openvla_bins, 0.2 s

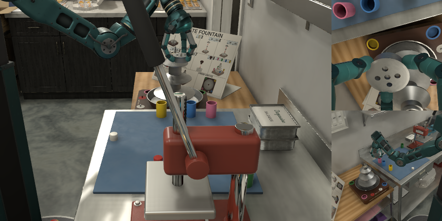R 55 -191 1299, 11 89 45, -71 -25 66, 46, tips 0 -29 152, 28 16 152, -28 16 152. Base. Camera 1458, 0 -90 -43

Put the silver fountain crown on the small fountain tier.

123 104 158 127 124 126 53 128 128 128 128 128 128 128 128 128 128 128 128
